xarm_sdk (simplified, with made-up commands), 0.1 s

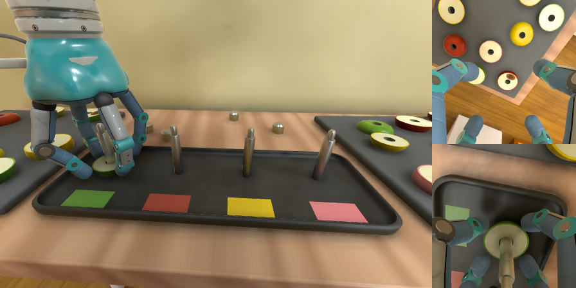R 361 121 26, -1 0 -100, 77 -64 0, 45, tips 0 -28 124, 30 0 123, 0 31 123, -29 0 123. L 403 340 221, 0 0 -100, -36 -93 0, 69, tips 0 43 124, 39 0 124, 0 -39 124, -39 0 124. Base. Head -2 30. Camera 168 -3 153, 86 -3 -50, -3 -100 0
right.set_servo_cartesian([360.8, 120.9, 25.7, -179.8, 0.5, 50.3])
right.set_gripper_position(303)
right.move_thumb(0.0, -27.5, 123.5)
right.move_index(29.9, 0.0, 123.1)
right.move_middle(0.0, 30.8, 123.3)
right.move_ring(-28.6, 0.0, 122.9)
left.set_servo_cartesian([403.4, 340.0, 221.5, -179.8, -0.1, -21.2])
left.set_gripper_position(464)
left.move_thumb(0.0, 43.3, 123.6)
left.move_index(38.8, 0.0, 123.6)
left.move_middle(0.0, -38.9, 123.6)
left.move_ring(-38.9, 0.0, 123.6)
base.move(0.0, 0.0, 0.0)
head.move(-1.9, 30.1)

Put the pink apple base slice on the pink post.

right.set_servo_cartesian([361.6, 120.0, 56.4, -179.8, 0.5, 50.3])
right.set_gripper_position(341)
right.move_thumb(0.0, -32.2, 123.5)
right.move_index(32.1, 0.0, 123.0)
right.move_middle(0.0, 31.8, 123.3)
right.move_ring(-30.7, 0.0, 122.8)
left.set_servo_cartesian([396.0, 329.2, 204.1, -180.3, -0.3, -26.2])
left.set_gripper_position(412)
left.move_thumb(0.0, 42.3, 122.6)
left.move_index(31.8, 0.0, 122.6)
left.move_middle(0.0, -31.9, 122.6)
left.move_ring(-31.9, 0.0, 122.6)
base.move(0.3, 0.0, 0.0)
head.move(-1.7, 30.0)
